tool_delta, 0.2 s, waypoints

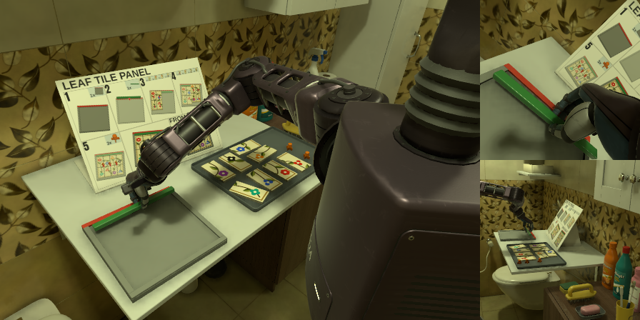R -212 536 605, 0 100 0, -69 0 72, 10, tips 12 28 104, 20 50 105, 5 50 104, -8 35 47, -18 35 43. Base. Camera 577, 3 55 83, 100 -5 0

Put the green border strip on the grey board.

R500500501500500500490t501516495i499492497m499492496r499501500l500500500 B500500500
